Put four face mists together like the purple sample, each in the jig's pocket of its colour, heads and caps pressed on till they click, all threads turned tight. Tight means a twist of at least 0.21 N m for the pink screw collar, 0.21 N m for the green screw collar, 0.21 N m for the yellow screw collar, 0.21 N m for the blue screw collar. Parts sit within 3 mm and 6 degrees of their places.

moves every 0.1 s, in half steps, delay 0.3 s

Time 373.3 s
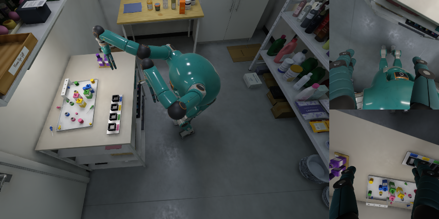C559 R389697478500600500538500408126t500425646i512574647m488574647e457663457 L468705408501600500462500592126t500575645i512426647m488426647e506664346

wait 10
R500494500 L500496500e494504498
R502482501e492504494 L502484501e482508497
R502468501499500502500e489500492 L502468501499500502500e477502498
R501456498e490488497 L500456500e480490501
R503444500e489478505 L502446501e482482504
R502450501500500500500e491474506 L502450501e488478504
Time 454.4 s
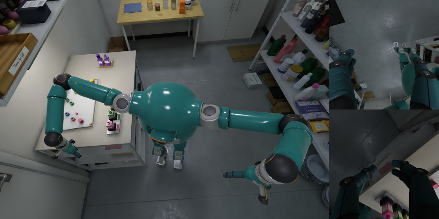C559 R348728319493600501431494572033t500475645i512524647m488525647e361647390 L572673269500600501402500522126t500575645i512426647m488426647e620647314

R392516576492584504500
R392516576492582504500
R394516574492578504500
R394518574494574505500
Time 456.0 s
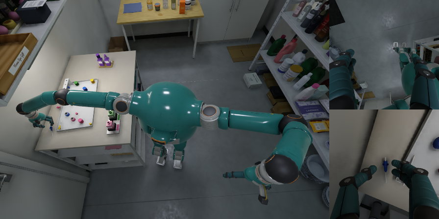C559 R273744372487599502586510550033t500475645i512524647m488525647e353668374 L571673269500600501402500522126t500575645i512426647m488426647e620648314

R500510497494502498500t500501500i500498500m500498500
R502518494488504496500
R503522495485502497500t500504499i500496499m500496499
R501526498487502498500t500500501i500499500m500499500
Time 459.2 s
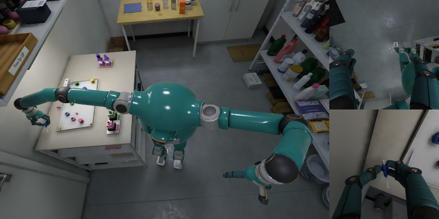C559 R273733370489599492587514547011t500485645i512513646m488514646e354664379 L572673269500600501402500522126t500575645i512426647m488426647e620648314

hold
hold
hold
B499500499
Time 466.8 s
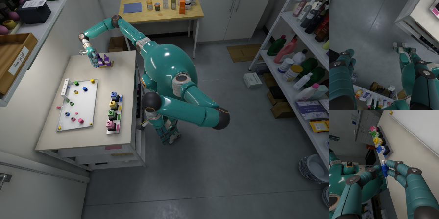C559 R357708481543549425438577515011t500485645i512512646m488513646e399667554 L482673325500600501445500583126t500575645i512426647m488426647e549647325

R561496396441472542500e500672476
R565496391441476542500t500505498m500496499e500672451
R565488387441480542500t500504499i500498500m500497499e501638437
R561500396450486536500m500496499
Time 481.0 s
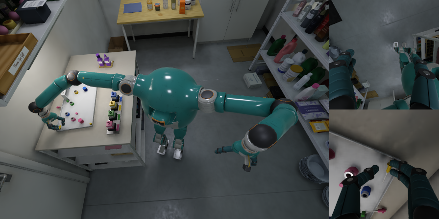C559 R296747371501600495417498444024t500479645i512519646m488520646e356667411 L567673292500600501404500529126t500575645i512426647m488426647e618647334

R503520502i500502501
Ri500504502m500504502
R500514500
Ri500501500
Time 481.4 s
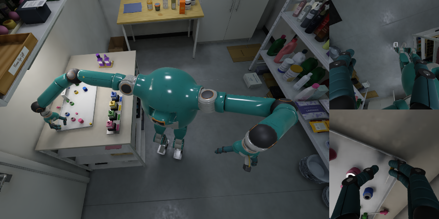C559 R297749372500600495417497444021t500479645i512517645m488516645e356666412 L567673292500600501404500529126t500575645i512426647m488426647e618647334

Rm500501500
hold
hold
Rt500505500i500495500m500495500
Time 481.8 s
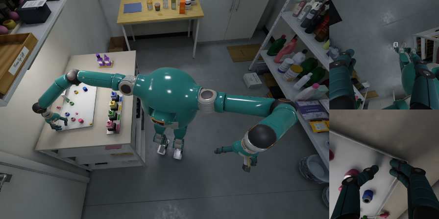C559 R297751372501600495417498444024t500479645i512520647m488520647e356667412 L567673292500600501404500529126t500575645i512426647m488426647e618647334

hold
Rt500505500i500495500m500495500
Rt500505500i500495500m500495500
Rt500505500i500495500m500495500
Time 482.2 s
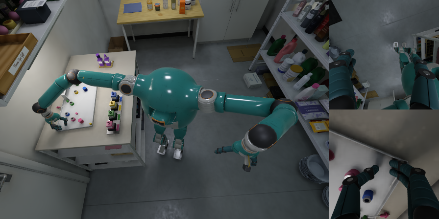C559 R297751372501600495417498444018t500482645i512517647m488517647e356667412 L567673292500600501404500529126t500575645i512426647m488426647e618647334

Rt500505500i500495500m500495500
Rt500505500i500495500m500495500
Rt500505500i500495500m500495500
Rt500505500i500495500m500494500
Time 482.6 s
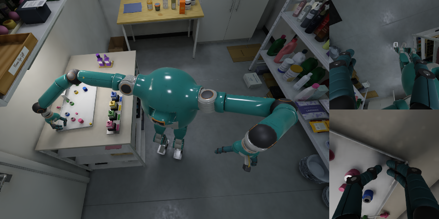C559 R297751372501600495417498444005t500489645i512511647m488511647e356667412 L567673292500600501404500529126t500575645i512426647m488426647e618647334

Rt500501499i500498499m500498499
Rt500505498i500496498m500496498
Rt500506498i500495498m500495498
hold
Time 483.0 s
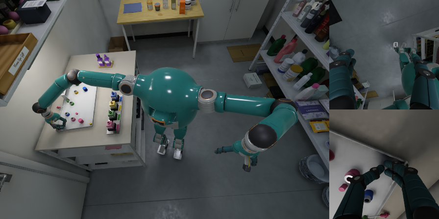C559 R297751372501600495417498444000t500494645i512506646m488506646e356667412 L567673292500600501404500529126t500575645i512426647m488426647e618647334

Rt500501500i500498500m500499500
Rm500499500
Rt500499500i500501500m500501500
Rt500492500i500508500m500508500
Rt500483501i500516501m500516501
Rt500482501i500517501m500517501
hold
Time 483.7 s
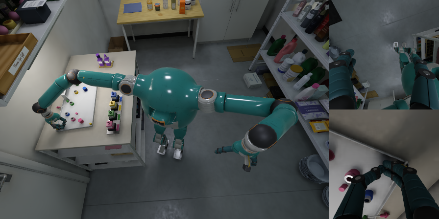C559 R297751372501600495417498444000t500493645i512507646m488507646e356667412 L567673292500600501404500529126t500575645i512426647m488426647e618647334

hold
Rm500504500
hold
Rm500503500
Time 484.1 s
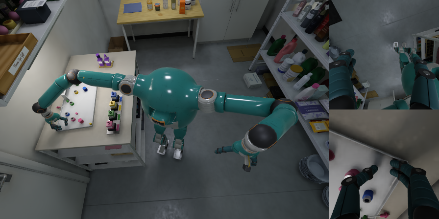C559 R297751372501600495417498444030t500476646i512523647m488522647e356667412 L567673292500600501404500529126t500575645i512426647m488426647e618647334

Rm500503500
Rm500504500
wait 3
Rt500497500i500503500m500505501
Rm500506501
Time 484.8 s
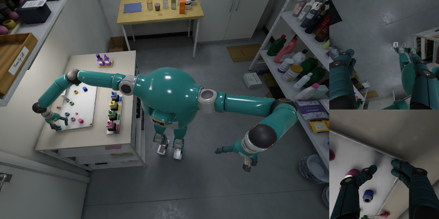C559 R297750372501600495417498444032t500475646i512523647m488524646e356667412 L567673292500600501404500529126t500575645i512426647m488426647e618647334

hold
hold
R498500499
hold
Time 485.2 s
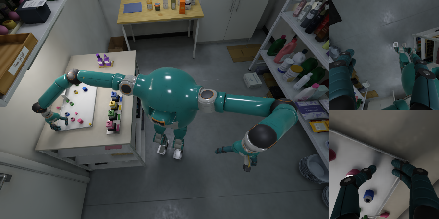C559 R297750372501600495417498444037t500473646i512526647m488527647e356667412 L567673292500600501404500529126t500575645i512426647m488426647e618647334

Rm500502500
hold
Rm500501500
hold
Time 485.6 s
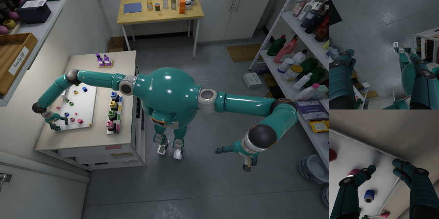C559 R297750372501600495417498444038t500472646i512526647m488528647e356667412 L567673292500600501404500529126t500575645i512426647m488426647e618647334

Rt500498500i500503500m500502500
Rm500501500
hold
hold
Ri500501499m500499500
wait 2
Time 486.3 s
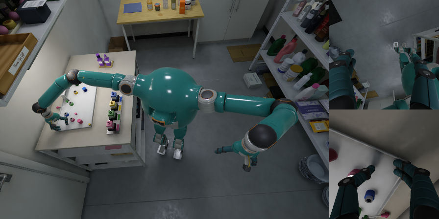C559 R297750372501600495417498444042t500470646i512529647m488530647e356667412 L567673292500600501404500529126t500575645i512426647m488426647e618647334

hold
R502482501
R502464501
R502458501
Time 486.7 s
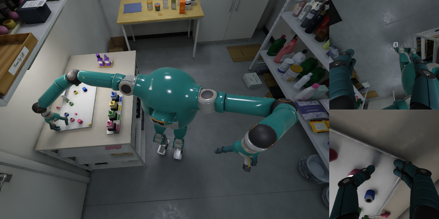C559 R297750372501600495417498444042t500470646i512529646m488529647e356667412 L567673292500600501404500529126t500575645i512426647m488426647e618647334

R502464501
R500480500
hold
hold
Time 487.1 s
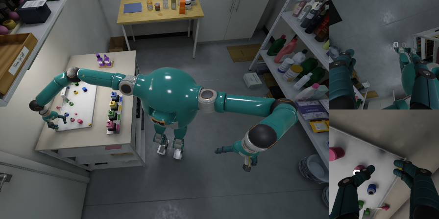C559 R297743373501600495417498444042t500470646i512529646m488529647e357663413 L567673292500600501404500529126t500575645i512426647m488426647e618647334

hold
hold
R489502492492512497500t500506500i500496501m500495500
R477504484483526493500
R472506480478532489500t500506500i500495500m500495500
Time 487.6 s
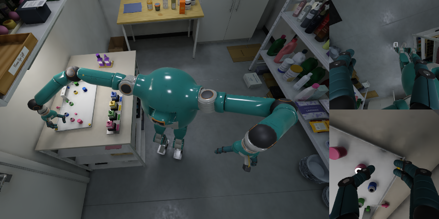C559 R297742372501600495417498444042t500470646i512529646m488529647e357663413 L567673292500600501404500529126t500575645i512426647m488426647e618647334

R471506479476534488500t500504500i500494500m500495500
R469508478475534490500t500502499i500498499m500499499
R471510479477532491500t500506498i500496499m500496499
R480518486485522494500t500502500i500499500m500499500
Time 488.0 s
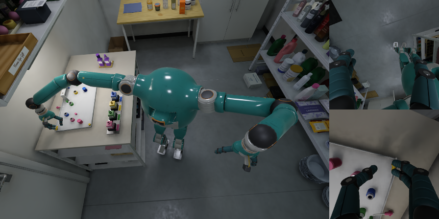C559 R292743368506598480407498464029t500477646i512524647m488523647e355670409 L567673292500600501404500529126t500575645i512426647m488426647e618647334

R490522493492510497500t500504499i500497500m500497500
R501516498497496498500t500504499i500496499m500496499
R509504501498484499500t500498500i500499500m500499500
R512502504500480500500t500496501m500501501
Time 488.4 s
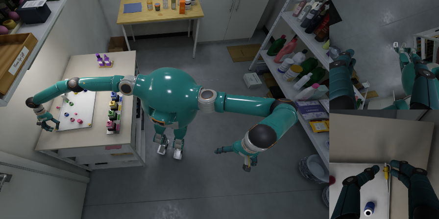C559 R288746365506594467402500481023t500481645i512521646m488520646e355679405 L567673292500600501404500529126t500575645i512426647m488426647e618647334

R513502506502478501500
R513506506502478501500
R511508505500480500500
R514508505500482500500
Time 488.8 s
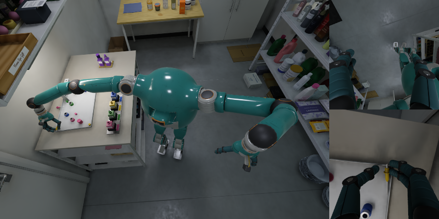C559 R290747365511594468405500467024t500479645i512520646m488520647e355681404 L567673292500600501404500529126t500575645i512426647m488426647e618647334

R511506505500482500500
R510504507500480500500
R513504506500480500500
R511500508500480500500
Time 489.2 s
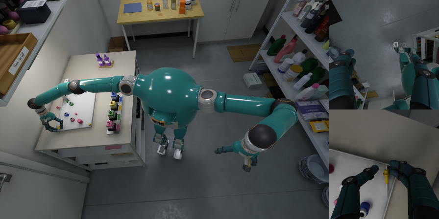C559 R292749367515594470411500454024t500479645i512520646m488520647e355681404 L567673292500600501404500529126t500575645i512426647m488426647e618647334

R509500509500482500500
R507502505501490498500
R502500501
hold
